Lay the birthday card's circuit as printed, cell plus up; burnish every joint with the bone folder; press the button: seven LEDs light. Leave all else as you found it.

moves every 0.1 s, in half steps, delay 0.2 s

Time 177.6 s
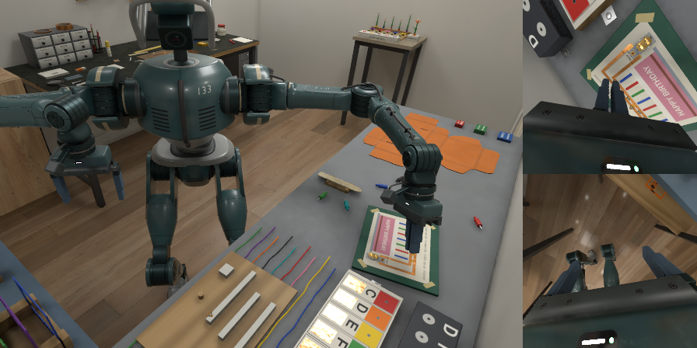C535 R405630406500600500401500488110e334587430 L592648386503594466487534593006e577595478

L503506500
hold
hold
hold
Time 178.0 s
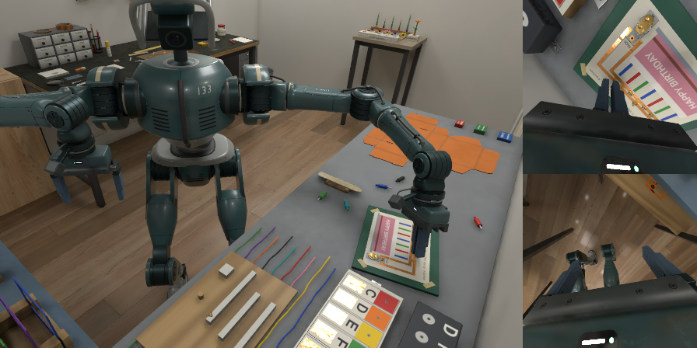C535 R405629406500600500401500488110e334587430 L595652387501595469491531595006e577596476

hold
L500500500501500502500
hold
hold
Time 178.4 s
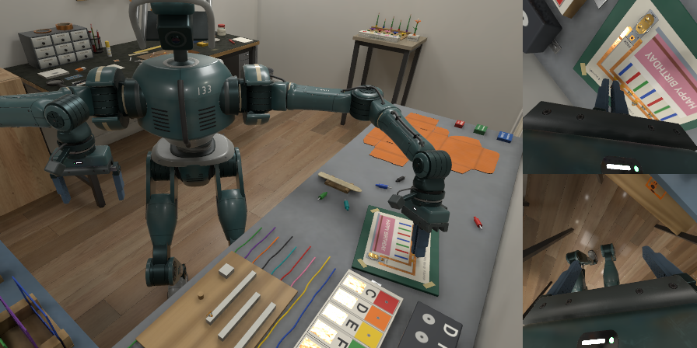C535 R405629406500600500401500488110e334587430 L595652387502595469491531595006e577596477

hold
hold
hold
hold
